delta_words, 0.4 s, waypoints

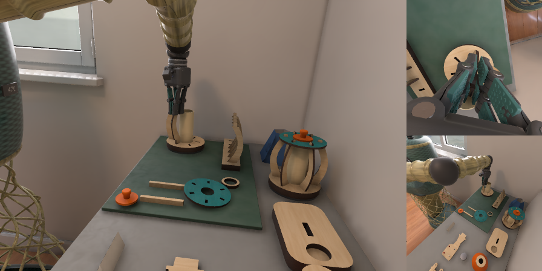R -81 218 901, 0 100 0, -78 0 63, 5. Camera 389, 2 32 95, 100 -7 0

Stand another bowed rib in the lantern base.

R down 20 close 5
